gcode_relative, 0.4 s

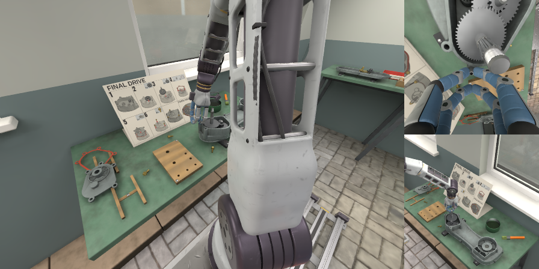R 742 -188 117, 7 21 -98, -95 33 0, 4, tips 19 -10 146, 18 10 147, -18 6 146, -18 -4 146. Base. Head -39 40. Camera 303 136 490, 59 -48 -64, -63 -77 0

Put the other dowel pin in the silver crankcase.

G91 G1 X0.3 Y-0.4 Z-1.1 A0.0 B0.0 C0.0 S5.8
M100 (thumb) 0.0 -21.3 10.5
M100 (index) 0.0 31.6 17.3
M100 (middle) 0.0 28.1 16.4
M100 (ring) 0.0 -28.4 17.4
